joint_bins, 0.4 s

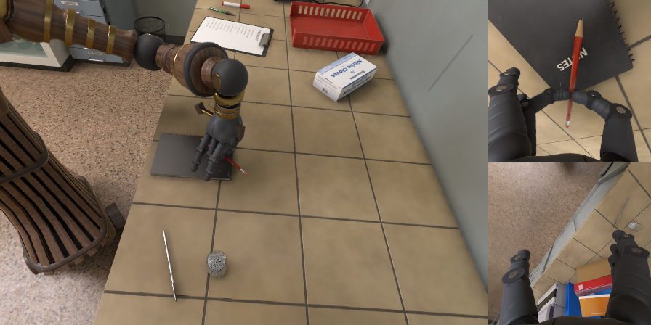R joints 112 -22 5 9 -115 -66, 662 22 373, 0 0 -100, 0 100 0, 126, tips 0 -75 145, 23 74 147, 0 74 147, -23 74 147. L joints 23 57 87 -115 106 101, 521 549 43, 10 -14 -99, -19 97 -15, 0, tips 0 12 129, 23 -82 144, 0 -6 131, -23 -79 144. Torso joints 720. Camera 879 289 636, -42 40 -81, 61 79 8

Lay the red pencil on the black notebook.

122 128 139 126 122 129 255 128 128 128 128 128 128 128 128 128 128 128 128 69 171 179 175 89 144 0 128 128 127 128 129 129 128 128 128 128 128 129 128
